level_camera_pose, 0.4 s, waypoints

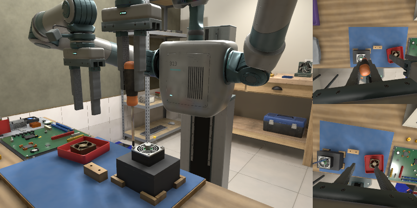R -197 156 626, 0 100 0, -77 0 64, 74. L -55 74 515, 0 100 0, -85 0 53, 29. Base. Camera 340, 0 23 97, 100 0 0
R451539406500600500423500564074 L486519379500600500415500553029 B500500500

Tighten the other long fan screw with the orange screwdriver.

L486520379500600501403500474000
